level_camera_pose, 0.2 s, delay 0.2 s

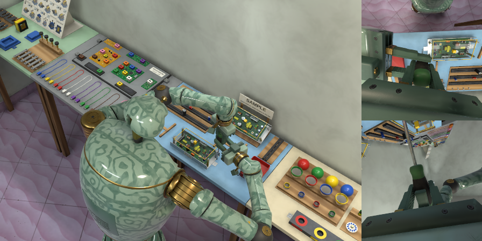R 209 1376 1120, -57 5 82, -82 0 -57, 33. L 211 1371 1119, 0 100 2, -57 -1 82, 29. Base. Camera 1602, 2 75 67, 100 -2 0
R552844530443505582418500443033 L553843530500600502443499582029 B500500500

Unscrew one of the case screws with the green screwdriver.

R552844530442505582418500442058 L553843530500600501443499582019
